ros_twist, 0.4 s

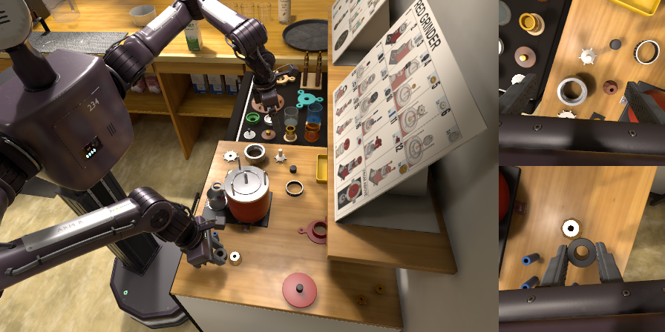R 509 -88 95, 31 21 -93, 57 -82 0, 33. L 491 366 197, 15 9 -98, 50 -87 0, 110. Base. Camera 777 -353 856, -32 57 -76, 91 41 -7

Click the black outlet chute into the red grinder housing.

right_twist: {linear: {x: -0.115, y: 0.151, z: 0.104}, angular: {x: 0.00, y: 0.00, z: 0.00}}
right_gripper: {position: 0.000}
left_twist: {linear: {x: 0.000, y: 0.001, z: 0.000}, angular: {x: 0.00, y: 0.00, z: 0.00}}
left_gripper: {position: 0.110}
cmd_vel: {linear: {x: 0.000, y: 0.000}, angular: {z: 0.000}}
